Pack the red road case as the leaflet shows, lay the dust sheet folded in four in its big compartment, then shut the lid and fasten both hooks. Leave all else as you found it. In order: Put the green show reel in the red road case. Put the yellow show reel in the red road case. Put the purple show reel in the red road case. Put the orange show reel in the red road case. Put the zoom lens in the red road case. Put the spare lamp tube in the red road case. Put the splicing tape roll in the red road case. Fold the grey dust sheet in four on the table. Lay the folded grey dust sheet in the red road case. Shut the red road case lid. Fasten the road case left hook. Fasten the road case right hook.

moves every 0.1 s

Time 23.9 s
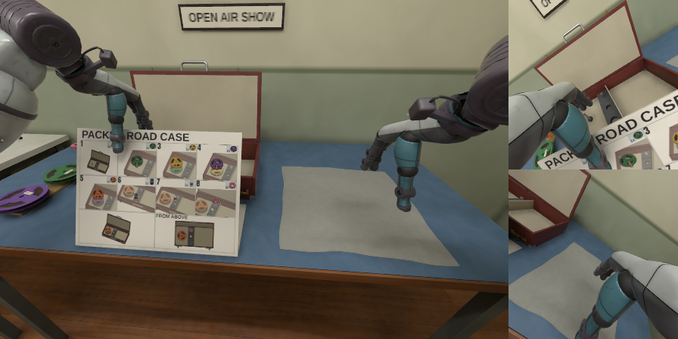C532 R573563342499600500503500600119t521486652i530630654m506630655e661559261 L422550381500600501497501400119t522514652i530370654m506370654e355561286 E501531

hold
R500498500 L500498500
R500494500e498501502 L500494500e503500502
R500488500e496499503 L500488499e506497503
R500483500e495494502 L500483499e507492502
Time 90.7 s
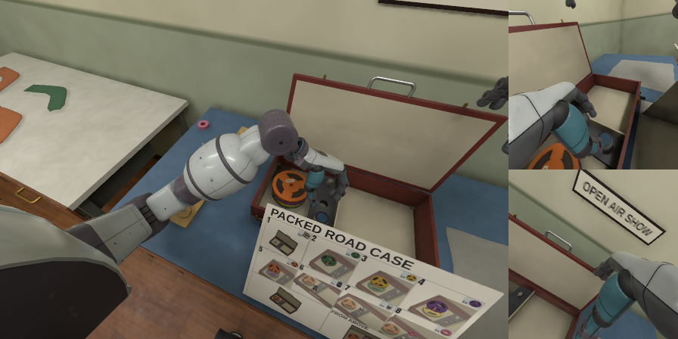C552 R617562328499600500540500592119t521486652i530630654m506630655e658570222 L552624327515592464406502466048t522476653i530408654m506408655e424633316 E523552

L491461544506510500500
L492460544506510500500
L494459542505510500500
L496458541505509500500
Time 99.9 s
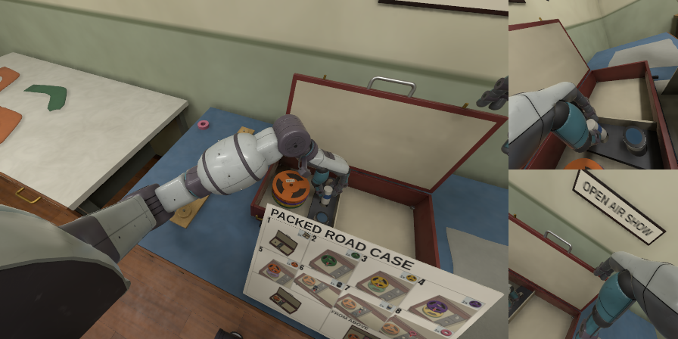C552 R617562328499600500540500592119t521486652i530630654m506630655e659571222 L561637338512598484402509482016t521461653i530424654m505426654e427630319 E523552

L499511500
L499512500500500499500
L499508501
L499506501
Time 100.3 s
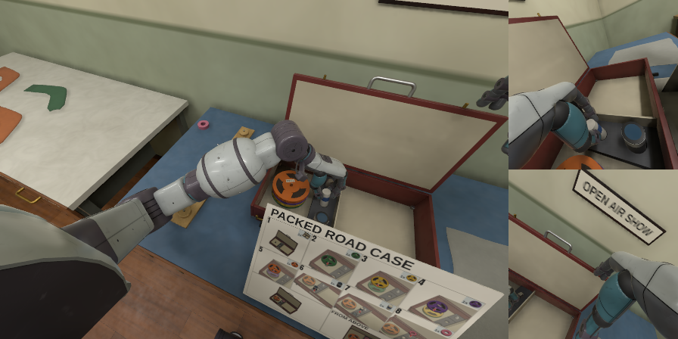C552 R617562328499600500540500592119t521486652i530630654m506630655e659571222 L561642338513598483402510482016t521461653i530424654m505426654e426632317 E523552

L500505501
L501504500502500501500
L502504498503500503500
L501502498503500502500
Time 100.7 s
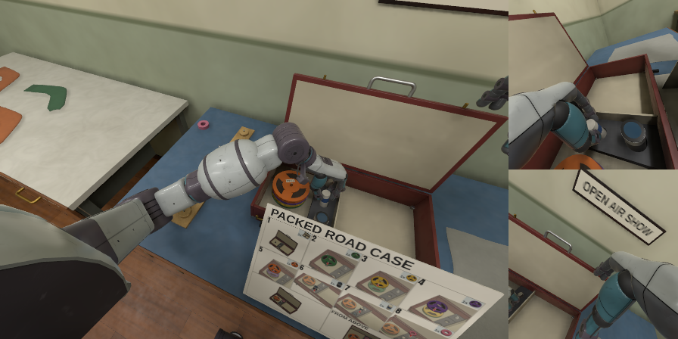C552 R617562328499600500540500592119t521486652i530630654m506630655e659571222 L561644338511598486402508482016t521461653i530423654m505426654e426632317 E523552

hold
hold
hold
L501504498503500502500t501486496i500511497m501505498
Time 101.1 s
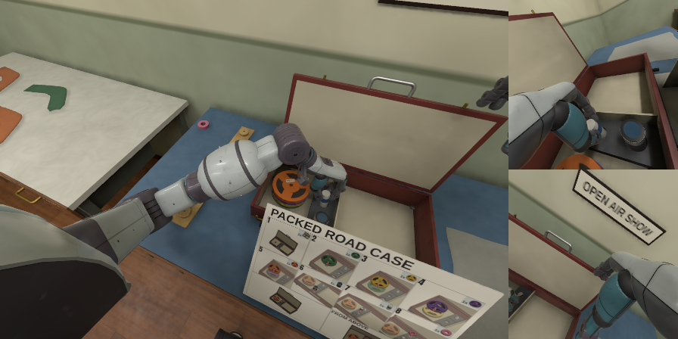C552 R617562328499600500540500592119t521486652i530630654m506630655e659571222 L561644338511599487402509482016t521461653i530423654m505426654e426632317 E523552

L503507496505500505500t499500500i500501500m500501500
L504507496506500506500t500501500i500499500m500499500
L503505497506500505500
L501503498t500500499i500499500m500499500
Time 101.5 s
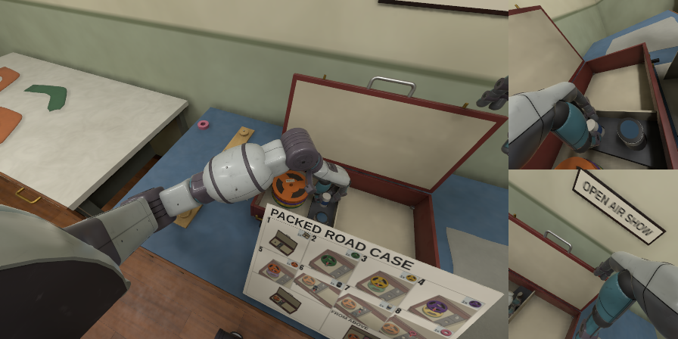C552 R617562328499600500540500592119t521486652i530630654m506630655e658570222 L562646337504600495402503482020t521463653i530422655m505424654e429632318 E523552

L500502499502499501500i500499500m500499500
Lt500504500i500495500m500494500
L500500500t500508500i499491499m500488499
L500495500t500509501i499490500m501489500
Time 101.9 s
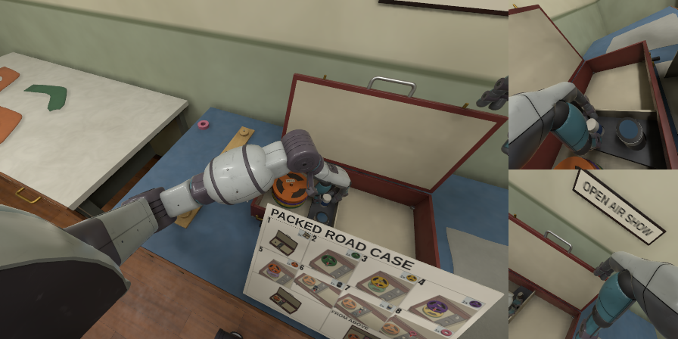C552 R617562328499600500540500592119t521486652i530630654m506630655e659571222 L562646337504600496402503482032t521468653i530415654m505416654e429632318 E523552

L500490500t500505500i500495500m501494500
L500485500
L500482500
L500479500i500501500
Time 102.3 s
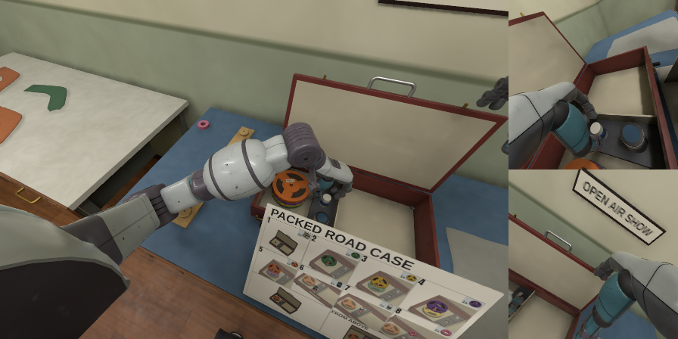C552 R617562328499600500540500592119t521486652i530630654m506630655e659571222 L562640337504600496402503481039t521471653i530412655m506413654e430631320 E523552

L500479500
L500486500t500500501
hold
hold
hold
